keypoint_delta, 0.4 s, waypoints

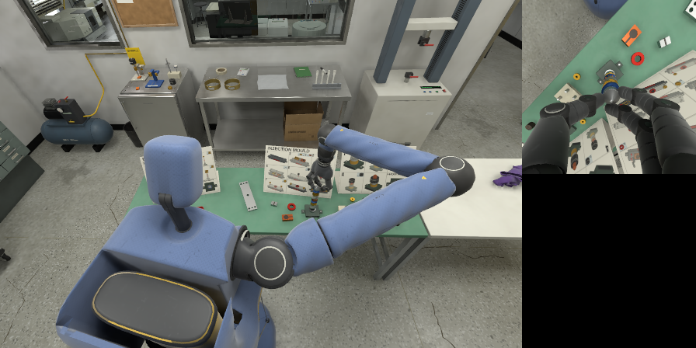R 267 997 797, 1 100 2, -67 0 74, 9, tips 0 -18 175, 15 23 177, -15 4 174. Base. Camera 2012, -3 74 67, 100 3 0

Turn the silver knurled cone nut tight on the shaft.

R497500496490501503511501497t500522489i500475490m500498499 B500500500
